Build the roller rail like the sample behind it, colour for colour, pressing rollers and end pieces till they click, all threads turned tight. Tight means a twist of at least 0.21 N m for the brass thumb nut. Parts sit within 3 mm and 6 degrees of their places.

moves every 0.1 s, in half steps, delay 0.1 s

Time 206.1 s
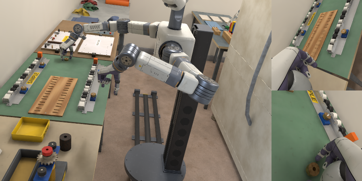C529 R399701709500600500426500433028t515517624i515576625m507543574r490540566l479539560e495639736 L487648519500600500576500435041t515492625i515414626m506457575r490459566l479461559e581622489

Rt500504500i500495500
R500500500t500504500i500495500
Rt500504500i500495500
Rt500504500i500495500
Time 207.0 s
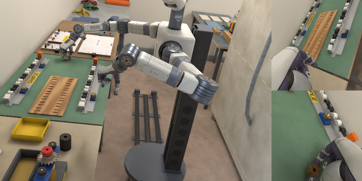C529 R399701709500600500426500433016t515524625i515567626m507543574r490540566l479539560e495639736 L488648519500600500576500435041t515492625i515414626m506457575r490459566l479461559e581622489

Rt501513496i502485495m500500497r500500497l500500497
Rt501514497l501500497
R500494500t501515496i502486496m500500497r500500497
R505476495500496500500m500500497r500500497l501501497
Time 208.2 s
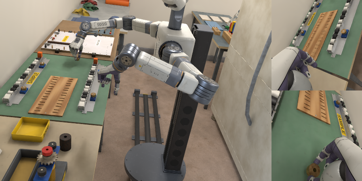C529 R426693693499600501469501405014t515526624i515565625m507544565r491541558l479540552e506635748 L487648519500600500576500435041t515492625i515414626m506457575r490459566l479461559e581623489

R597490443500444498500
R599490441500444498500
R599492441498444498500r500501499
R597492443498446498500
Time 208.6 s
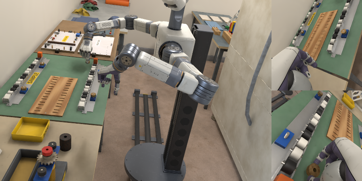C529 R446691681499600501507501400014t515526624i515565625m507545563r490541557l478541551e508635750 L488648519500600500576500435041t515492625i515414626m506457575r490459566l479461559e581623489

R592492448500448498500e496496497
R571500459500460500500
R545508474500474500500
R523510487500486498500
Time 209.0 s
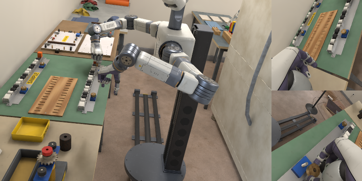C529 R462690672499600500538501407014t515526624i515565625m507545563r490542556l478541551e507635749 L488648519500600500576500435041t515492625i515414626m506457575r490459566l479461559e581622489

hold
hold
R500500500
hold
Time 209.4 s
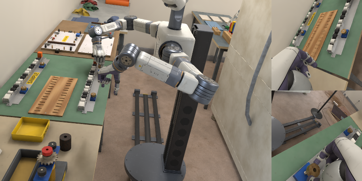C529 R464691671500600500542500409014t515526624i515565625m507545563r490542556l478541551e507635749 L488648519500600500576500435041t515492625i515414626m506457575r490459566l479461559e581622489

R500504500
R502506500
R502510500t503514496r500501499
R500510500
R500508500
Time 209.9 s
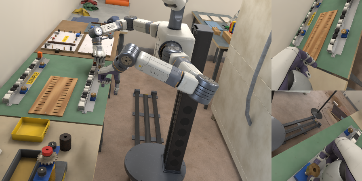C529 R464692671500600500541500409014t515526624i515565625m507545563r490542556l478541551e507636749 L488648519500600500576500435041t515492625i515414626m506457575r490459566l479461559e581622489

hold
hold
hold
R500506500
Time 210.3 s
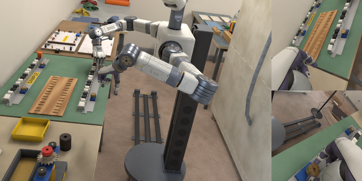C529 R464693671500600500541500409014t516526624i515565625m507545563r490543556l478541551e507636749 L488648519500600500576500435041t515492625i515414626m506457575r490459566l479461559e581622489

R500514500
R500516500
R500512500
R500508500
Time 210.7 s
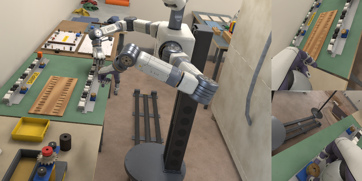C529 R464695671500600500541500409014t516526624i515565625m507545563r490543556l478541551e507637749 L487648519500600500576500435041t515492625i515414626m506457575r490459566l479461559e581622489

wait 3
Rt501507499i501493499
Rt501500500i500499500
Rt500498500i500502500
Rt500496500i500504500
R500500500t500495500i500507500m500499503r500499502l500499502
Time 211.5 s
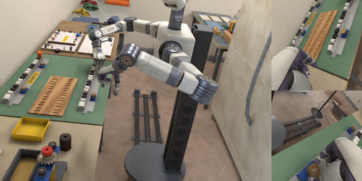C529 R464696670500600500541500409017t516524624i515567625m507545563r490543556l478541551e507638749 L488648519500600500576500435041t515492625i515414626m506457575r490459566l479461559e581622489

Rt499495500i500507500m500499506r500497503l501497503
Rt499498500r500498506l500498505
Ri500502500m499500506r500499504l500499503
R500498500m499500506r500500503l500500502
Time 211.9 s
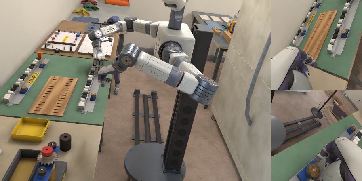C529 R464696670500600500541500409025t515519624i515574625m507544568r490540560l478539555e507638749 L488648519500600500576500435041t515492625i515414626m506457575r490459566l479461559e581622489

R500496500r500500502l501500502
R500482500m500500502r500500502
R500462500m500500501r500500502
R500448500m500500501r500500502l500500502
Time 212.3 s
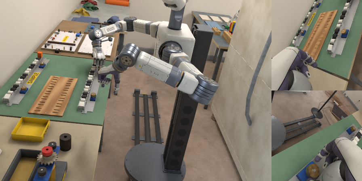C529 R464694670500600500541500409024t515519624i515574625m506543573r490540563l479539557e507636749 L487648519500600500576500435041t515492625i515414626m506457575r490459566l479461559e581622489

R500446500r500500502e498474502
R500458500r500500502
Rl500500501
R500496500
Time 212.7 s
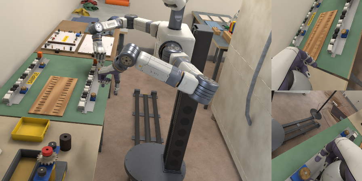C529 R464684671500600500541500409024t515519624i515574625m506543574r490540565l479539559e507633749 L488648519500600500576500435041t515492625i515414626m506457575r490459566l479461559e581622489

R500500500
hold
Rt500499500i500501500m500500501
Rt500493502i501509502m500501512
Rt500481502i502520501m499511532
Rt500473500i505524500m498540547
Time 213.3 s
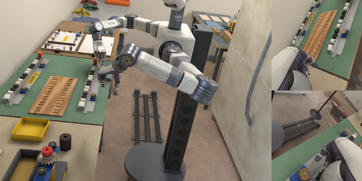C529 R464684670500600500541500409031t515516625i515580627m506543581r490540566l478539559e507633749 L488648519500600500576500435041t515492625i515414626m506457575r490459566l479461559e581622489

Rt500476497i508522497m500560538
Rm501547519
Rm502528503
Rm501511500
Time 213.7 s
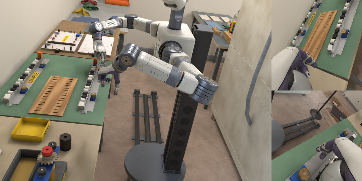C529 R464684671500600500541500409096t515489623i523602625m506598625r490540566l478539559e507633749 L488648519500600500576500435041t515492625i515414626m506457575r490459566l479461559e581622489

hold
hold
Lt500501500i501498500m500500501
Lt500506500i503493500m499498515
Lt500513500i506486500m498486536
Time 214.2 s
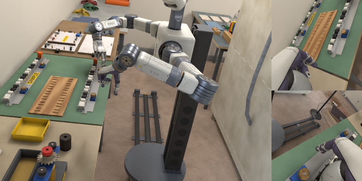C529 R464684671500600500541500409096t515488623i523602625m506606626r490540566l478539559e507633749 L488648519500600500576500435042t515492625i515414626m506457575r490459566l479461559e581622489

Lt500518499i506484499m499455547
Lt500515498i506489499m501441535
Li504493498m502452515
Lm502474501
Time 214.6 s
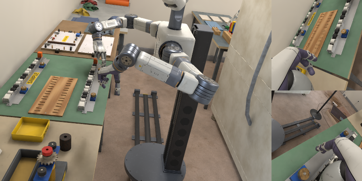C529 R464684671500600500541500409096t515488623i523602625m506606626r490540566l478539559e507633749 L488648519500600500576500435092t515511623i522397625m505409626r490459566l479461559e581622489

hold
Li500499500m500497500
hold
hold
hold
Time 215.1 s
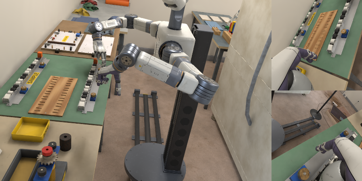C529 R464684671500600500541500409096t515488623i523602625m506606626r490540566l478539559e507633749 L488648519500600500576500435096t515512623i524394624m506394625r490459566l479461559e581622489

R500502500500488500500t500510502i500496500m500494500 L494510517500510500500t500489501i500508501m500506500
R500504500500472500500t500517502i500490500m500488500 L488520534500522500500t500483501i500516501m500512500
R498506498500460500500t500515501 L480530547500532498500t500484501m500512500
R498506500500454500500t500511500m500489500 L477534555500538498500t500486500i500512500m500512500
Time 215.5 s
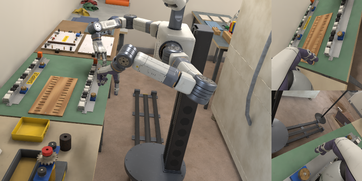C529 R464685671499600500556500417077t515502625i523592627m506596626r490540566l478539559e504633746 L486651525500600500567500425076t515498624i523408625m506404625r490459566l479461559e576623488

R498506500500448500500t500508500i501494499m500489500 L476538564500544500500t500486500i500512500m500512500
R500506500500444500500t500512500i500490500m500488500e465500462 L476540568502548500500t500487500i500513500m500512500
R500506500500444500500t500512500i500489500m500488500 L475542570500548500500t500495500i500512500m500512500
R500506500502442500500i500489500m500488500 L473542570500548500500t500497500i500505500m500511500
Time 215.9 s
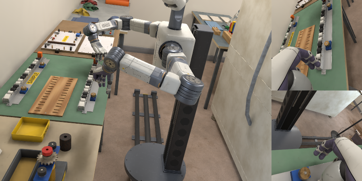C529 R464686671499600499583500444054t515514625i523583626m506583626r490540566l478539559e497634739 L481659538500600500539499408048t515484624i523422625m506418625r490459566l479461559e562624487

R498508500502442500500t500501500i500496500m500495500 L473542570500548502500t500498500i500503500m500505500
R500508500500442500500t500502500i500495500m500495500e471494461 L475542570502548500500m500504500
R500506500500442500500t500501499i500498499m500498499 L475542572502548500500t500501500m500501500
R500504500500442500500t501507499i500496500m500496499r500500499l501500499e475484465 L473540572500548500500t500496500i500503500m500504500r500500499l500500499
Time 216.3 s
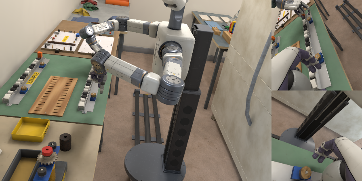C529 R464687671500600499598500482043t515518625i524576625m506575626r490540566l478539559e491634732 L475668553500600500506500400042t515483624i523425625m506425625r490459566l479461559e543627489

R500508498502442500500t500502500i500498500r500500501l501500500e478470467 L473542570500548500500t500498500i500501500m500501500r500500501l500501500
R500506498502444500500t500506499i500496499m500496499r500500499l500500499e475454463 L473542570500548500500t500495500i500502500m500502500r500501500l500500499
R500506500500442500500t500498500i500499500m500501500r500500501l500500501e479450464 L475542570500548500500t500500501i500499500m500499500r500500501l500500501e404518541
R500506500500442500500m500502501e484450468 L475540570500548502500t500501500
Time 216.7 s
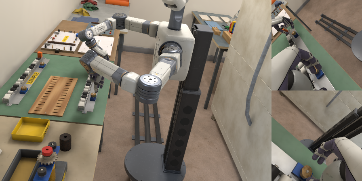C529 R464689670500600500597500523034t515523624i524573625m506572624r490540565l479539559e486626725 L470677567501600500471500404037t515479624i523427625m506427625r490460566l479461559e523632496

R500506500500442500500i500502501e486454468 L475540570500548502500t500501500
R500508500500444500500 L476544568500546500500
R498508500500450500500e491482477 L477542559500540500500
R500510500500456500500e493474479 L480542549500534500500
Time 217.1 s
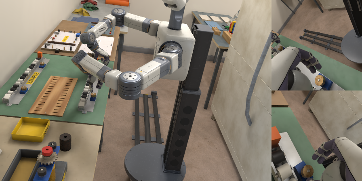C529 R464690671500600500581500559040t515520624i524575626m506574626r490540566l479539560e484620719 L465685581500600500442500418039t515480624i523426625m506426625r490460566l479461560e506636507

R500512500500464500500e493480481 L488540534500522500500
R502514500500474500500e497492490 L494536517500512500500
R502510500500486500500 L497522506
hold
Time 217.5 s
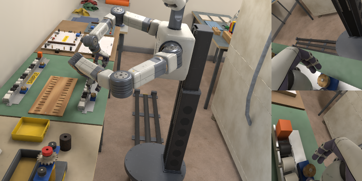C529 R464693671500600500568500574040t515520624i524575626m506574626r490540566l479539560e483617716 L463692586500600500433500426039t515480624i523426625m506426625r490460566l479461560e500639513

L500500500
hold
R500502500 L500502500
R500510500 L500510500
R500518500 L500520500
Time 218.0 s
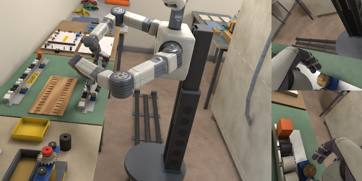C529 R464693671500600500567500574040t515520624i524575626m506574626r490540566l479539560e483617716 L463693586500600500433500425039t515480624i523426625m506426625r490460566l479461560e500639513

R500520500 L502522500
R500516502 L502516502
R505508505 L505508505
R507502511 L507502511
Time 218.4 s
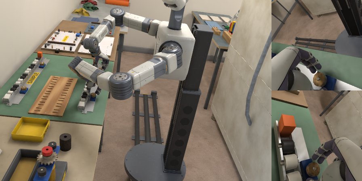C529 R464697671500600500567500574040t515520624i524575626m506574626r490540566l479539560e483619716 L464697586500600500434500425039t515480624i523426625m506426625r490460566l479461560e501641513

R505500522 L503500520
R498500531 L498500529
R500502532 L500500532
R508502531 L508500531
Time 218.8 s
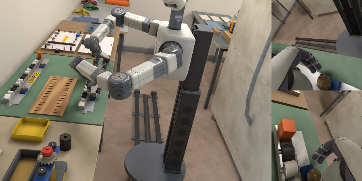C529 R464697676500600499567500574045t514515624i524575626m506574626r490540566l479539560e485619721 L464697591500600500434500425044t515485625i523426625m506426625r490460566l479461560e499642516

R519500526t501506500 L520500528t500495500
R527500519t500509500 L529500518t501492499
R531500508502500500500t498511500 L533500506t503491499
R534500496t495512499e502492504 L533500494500500500500t506489499
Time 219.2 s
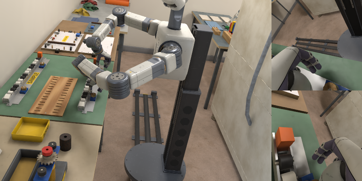C529 R468697680500600500568500573044t522516625i524575626m506574626r490540566l479539560e487619725 L467697595500600500433500426043t508484624i523426625m506426625r490460566l479461560e498642516

R530500480 L530500482t509491500
R524500469t491506499 L522500471t510495501
R510500464t490499500 L508502465t510501501e519488477
R494500467t491494501 L493504465t508505501e514490484
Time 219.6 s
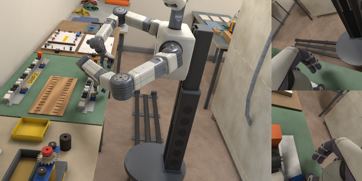C529 R472697676500600500568500573030t516530623i524575626m506574626r490540566l479539560e486618723 L472696591500600500433500426030t516471623i523426625m506426625r490460566l479461560e502641512

R480502472t493491501 L480504472t505508501
R473502481t497489501 L474502483t501509501
R469502494t500488501 L471500496t498509501
R471500506t502491501 L472500506t497506501
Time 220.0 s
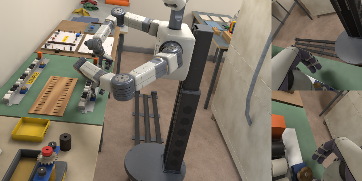C529 R468697672500600500567500574039t508521624i524575626m506574626r490540566l479539560e484619718 L468697587500600500434500425039t522480624i523426625m506426625r490460566l479461560e502641512

R478500517t504494501 L478500517t496504501
R485502526t505498501 L485500524t495501500
R496502529t505501500 L496500529t494499500
R506502529t506505500 L506500529t493496499
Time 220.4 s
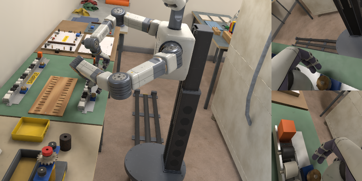C529 R464697676500600500568500574047t513512625i524575626m506574626r490540566l479539560e485619720 L464697591500600500434500425047t519488625i523426625m506426625r490460566l479461560e499642516

R517500524t504507499 L517500526t494493499
R526500517t503510499 L527498519t496491499
R531500506t500511499 L533498508t499489499
R534498496t496511499e502494504 L534500496t504489499
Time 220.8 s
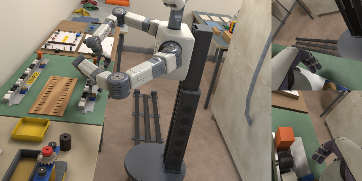C529 R468697680500600500568500573044t522515624i524575626m506574626r490540566l479539560e487619725 L467697595500600500433500426044t507486624i523426625m506426625r490460566l479461560e499642516

R530498480t495509499e497496494 L530500482t507489500
R522500469t493505500e492496483 L522500471
R509500462t491499500e489502477 L510502464t508499501e520494479
R495500464t489494501e486504474 L493504465t508504501e514490484
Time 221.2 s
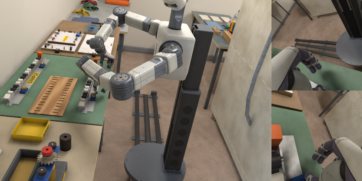C529 R472697676500600500568500573028t519531622i524575626m506574626r490540566l479539560e486618723 L472696591500600500433500426029t511470622i523426625m506426625r490460566l479461560e502642512

R482502470t491489502e486506472 L480506472t508508502
R471504480t494487502e489504475 L473506479t506513502
R467504492t499486502e494500487 L469504492500500500500t501515503
R468502504t501488501 L468502504t497515502
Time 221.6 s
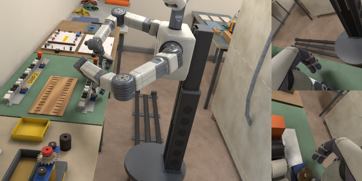C529 R468697672500600500567500574038t507521624i524575626m506574626r490540566l479539560e484619718 L468697587500600500433500425035t522476624i523426625m506426625r490460566l479461560e502641512

R474500517 L474500517t496511501
R485500524t505498500 L483500526t495507500
R498500529t505503500 L496500529t495502500
R508500527t505505500 L508500527t494498500
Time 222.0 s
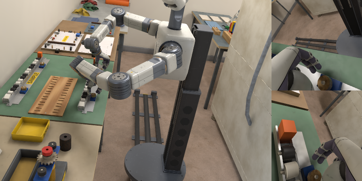C529 R465697676500600500568500574048t512512624i524575626m506574626r490540566l479539560e485619720 L464697591500600500433500426048t518489625i523426625m506426625r490460566l479461560e498642516

R517500522t504508500 L519500522t495495500
R526500517t503511500 L526500517t496492499
R531500506t500512499 L531500508t499489499
R534500496t496513499 L534500496t503487499
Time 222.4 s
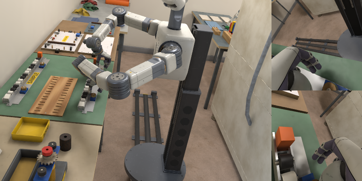C529 R468697680500600500568500573044t522515625i524575626m506574626r490540566l479539560e487619725 L467697595499600500433500426048t507489624i523426625m506426625r490460566l479461560e499642516

R530500480 L530500482t508487500
R524500471t493506500 L522500471t509489500
R510500464t491499500 L509502462t510495501
R495502462t491494501e486498472 L495504462t509502501
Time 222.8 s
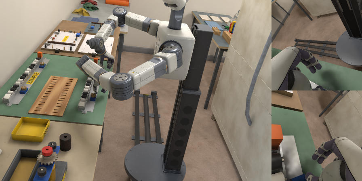C529 R472697676500600500568500573029t519531623i524575626m506574626r490540566l479539560e486619723 L472697591499600500433500426029t511470622i523426625m506426625r490460566l479461560e502642512

R482502470t492490501 L480506470t509507502
R473502479t495487502 L471506480t507511502e498494500
R469502494t499486501 L467504492t502514502e487492510
R468502502t501488501 L468502502t498514502
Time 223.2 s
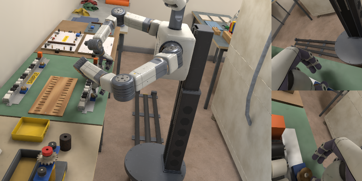C529 R468697672500600500567500574038t508522624i524575626m506574626r490540566l479539560e484619718 L468697587500600500433500426033t523475624i523426625m506426625r490460566l479461560e502641512

R479502507t504492501 L480502505t496512501
Rt506496501 L490500503t496508501
Rt505502500 Lt495503500
Rt503504500 Lt495497500
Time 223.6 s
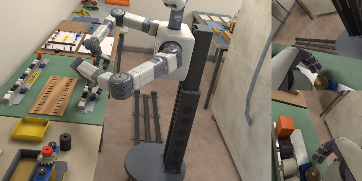C529 R466697673500600500568500574045t513514625i524575626m506574626r490540566l479539560e484619718 L465697588500600500433500426046t520487625i523426625m506426625r490460566l479461560e500641514

Rt502505500 Lt496494500
Rt501505500
Rt501505500
Rt501505500 L500502500t499497499
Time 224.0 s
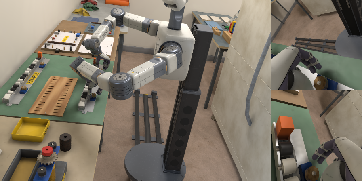C529 R466697673500600500568500574043t514517625i524575626m506574626r490540566l479539560e484619718 L465697588500600500433500426042t516483625i523426625m506426625r490460566l479461560e500641513

Rt502506500
Rt502506499 Lt498496499
Rt502507499
hold
R499500508 L499498508
R494500517t501507499 L494498517t499496500
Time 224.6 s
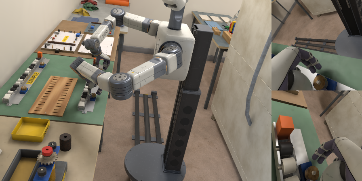C529 R466697673500600500567500574042t515517625i524575626m506574626r490540566l479539560e484619718 L465698587500600500433500426041t515482624i523426625m506426625r490460566l479461560e500641514

R493500527 L493498527
R500500534t502508499 L500500532
R512500533t502509499 L512500531t498493499
R525500525t501511499 L523498525t499492499
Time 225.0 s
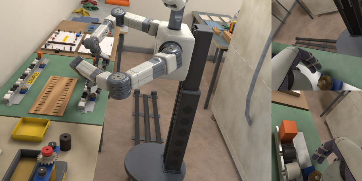C529 R464697677500600500568500574044t517516625i524575626m506574626r490540566l479539560e485619722 L464698592500600500433500425043t514485625i523426625m506426625r490460566l479461560e498642516

R532500512t499510498 L532498514t501491499
R532498498t496508499 L534500500t505491499
R528498484t494503499e500496500 L530500486
R523498475t493499500e494494489 L523502475t508497500
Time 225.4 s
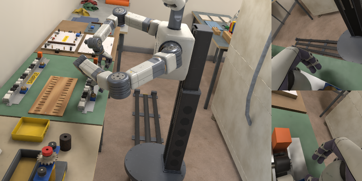C529 R470697680500600500568500573032t520527623i524575626m506574626r490540566l479539560e487619725 L469697595500600500433500426034t509475623i523426625m506426625r490460566l479461560e500642515

R512500468t494496500 L510502468t508502501
R500502466t494493501 L500504468t508506502
R486502472t496490502 L486504470t506509502
R477502479t498488502 L477504477t503511502
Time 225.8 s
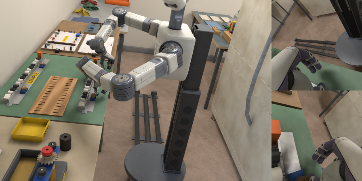C529 R472697674500600500568500574030t513529622i524575626m506574626r490540566l479539560e485619720 L472697589500600500433500426030t518471623i523426625m506426625r490460566l479461560e503642511

R470502488t501487502 L470502486t499511502
R467502498t503489501 L468500500t497509501
R471500512t505492501 L471500512t496503500
R481500523t505497500 L481500523t495500499
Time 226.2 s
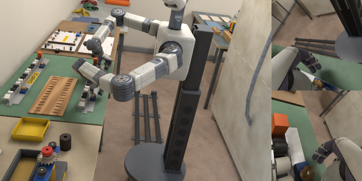C529 R466698672500600500568500574044t512516624i524575626m506574626r490540566l479539560e484620718 L466698587500600500433500425042t519483625i523426625m506426625r490460566l479461560e501642513

R489500528t503502500 L491500525t496498499e484498516
R502500528t502504500 L502498528t496496499e486496514
R511500525t501506500 L511500525t498494500e493498507
R521500521t503508500 L523500523t499492500
